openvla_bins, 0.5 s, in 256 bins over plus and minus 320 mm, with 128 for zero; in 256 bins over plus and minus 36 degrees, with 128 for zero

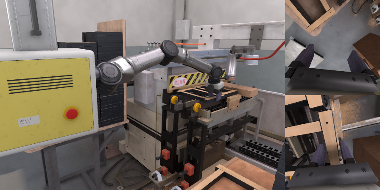R 446 12 1182, 20 88 44, 60 25 -76, 42. L -517 -9 1016, 10 93 35, 97 -2 -23, 94. Base. Camera 1191, 1 -96 -28

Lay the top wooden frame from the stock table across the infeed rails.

127 121 125 128 128 128 129 128 128 128 128 128 128 255 128 128 128
